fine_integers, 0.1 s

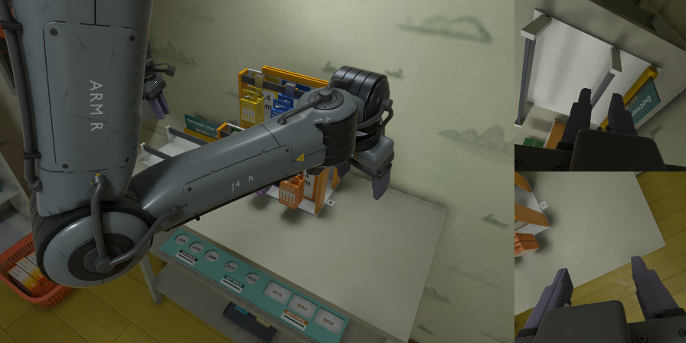R 366 -270 323, 34 0 -94, -1 -100 0, 68. L 352 472 139, 12 -22 -97, 86 50 0, 22. Base. Camera -92 -502 753, 50 57 -65, 74 -67 -1
36612,-27011,32270,-30900,91,-5480,6825,35195,47220,13856,14546,25325,-1880,2213,0,0,0

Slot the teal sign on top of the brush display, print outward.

36653,-26995,32270,-30915,92,-5479,6825,35218,47255,13885,14537,25317,-1861,2213,161,2301,-973
